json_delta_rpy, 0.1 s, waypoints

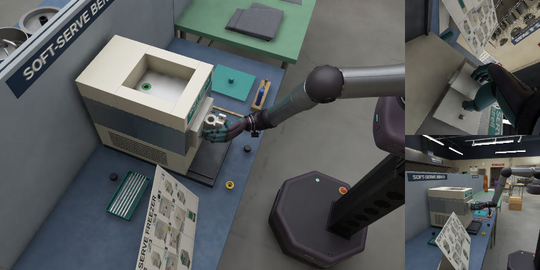R 664 223 246, 100 6 -4, -6 100 -3, 67, tips 15 6 124, 21 87 126, 4 88 125, -12 88 122, -28 97 106. Base. Camera 443 847 1188, 20 -51 -83, -90 -43 4

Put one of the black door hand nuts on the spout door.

{"arm": {"position": {"x": -18.3, "y": -1.1, "z": 0.5}, "rotation": {"roll": 0.6, "pitch": 0.2, "yaw": 0.1}, "thumb": {"thumb_x": 0.1, "thumb_y": -0.2, "thumb_z": 0.0}, "index": {"index_x": 0.0, "index_y": 0.3, "index_z": 0.0}, "middle": {"middle_x": 0.0, "middle_y": 0.6, "middle_z": 0.0}, "ring": {"ring_x": -0.1, "ring_y": 0.0, "ring_z": 0.0}, "little": {"little_x": 0.0, "little_y": -6.1, "little_z": 2.5}}, "base": {"forward": -0.2, "left": 0.0, "turn_left": 0.0}}
